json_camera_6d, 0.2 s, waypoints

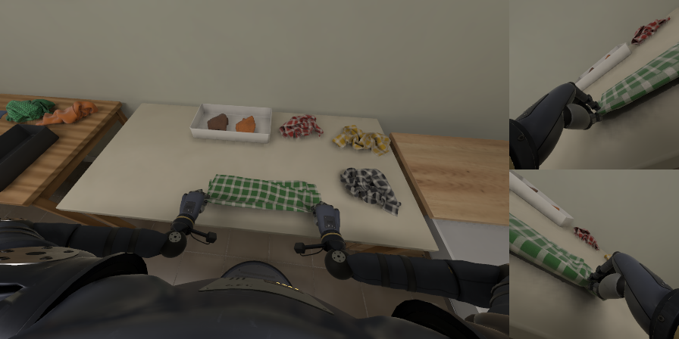R 230 159 653, 5 7 100, 9 -99 7, 0, tips 13 43 124, 22 53 126, 1 51 126, -12 47 122, -27 49 109. L -196 122 680, 5 8 100, -9 99 -7, 0, tips 16 -40 125, 22 -57 127, 1 -53 126, -13 -47 121, -28 -49 110. Base. Head 8 55. Camera 1466, 0 -57 -82
{"right": {"position": [0.230, 0.159, 0.653], "rotation": [-0.994, -0.091, 0.059, 0.095, -0.993, 0.066], "gripper": 0.000, "thumb": [0.013, 0.043, 0.124], "index": [0.022, 0.053, 0.126], "middle": [0.001, 0.051, 0.126], "ring": [-0.012, 0.047, 0.122], "little": [-0.027, 0.049, 0.109]}, "left": {"position": [-0.196, 0.122, 0.680], "rotation": [0.994, 0.088, -0.058, -0.092, 0.993, -0.073], "gripper": 0.000, "thumb": [0.016, -0.040, 0.125], "index": [0.022, -0.057, 0.127], "middle": [0.001, -0.053, 0.126], "ring": [-0.013, -0.047, 0.121], "little": [-0.028, -0.049, 0.110]}, "base": [0.000, 0.000, 0.000], "head": [0.139, 0.960]}

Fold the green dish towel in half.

{"right": {"position": [0.230, 0.173, 0.655], "rotation": [-0.994, -0.088, 0.063, 0.090, -0.995, 0.031], "gripper": 0.000, "thumb": [0.021, 0.082, 0.100], "index": [0.019, 0.026, 0.113], "middle": [0.005, 0.039, 0.119], "ring": [-0.012, 0.046, 0.122], "little": [-0.028, 0.049, 0.109]}, "left": {"position": [-0.196, 0.133, 0.678], "rotation": [0.994, 0.090, -0.055, -0.092, 0.995, -0.038], "gripper": 0.000, "thumb": [0.021, -0.082, 0.101], "index": [0.018, -0.029, 0.114], "middle": [0.004, -0.040, 0.119], "ring": [-0.013, -0.047, 0.121], "little": [-0.027, -0.049, 0.110]}, "base": [0.000, 0.000, 0.001], "head": [0.139, 0.960]}
